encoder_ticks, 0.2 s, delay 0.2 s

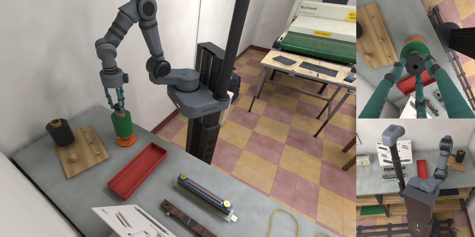R joints 24 -35 5 131 -14 52 -133, 447 -16 263, 0 0 -100, -75 -66 0, 51. Torso joints 879. Base. Camera 496 793 847, -33 -68 -66, -91 42 3
2319,1648,2101,3535,1887,2638,529,51,879,0,0,2048

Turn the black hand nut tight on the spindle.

2320,1648,2101,3535,1891,2638,527,43,879,0,0,2048
